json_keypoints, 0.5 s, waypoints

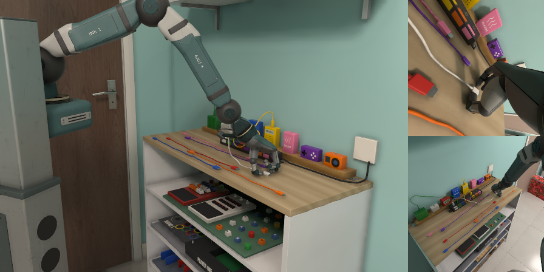R 343 -580 -2, -20 -23 -95, 75 -66 0, 11, tips 17 28 106, 18 65 107, 6 44 74. Base. Camera -671 -816 376, 89 39 -24, 41 -91 1
{"arm": {"points": [367.1, -552.2, 111.7, 330.8, -569.7, -2.4, 354.3, -590.5, -2.4], "thumb": [17.1, 28.2, 106.4], "index": [17.7, 65.1, 107.3], "middle": [6.3, 43.9, 74.2]}, "base": [0.0, 0.0, 0.000]}

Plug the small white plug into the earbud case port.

{"arm": {"points": [367.2, -552.1, 110.8, 333.9, -572.3, -3.3, 351.0, -587.4, -3.3], "thumb": [17.1, 33.2, 106.4], "index": [18.8, 57.4, 107.7], "middle": [6.3, 44.0, 74.4]}, "base": [0.1, 0.0, 0.000]}
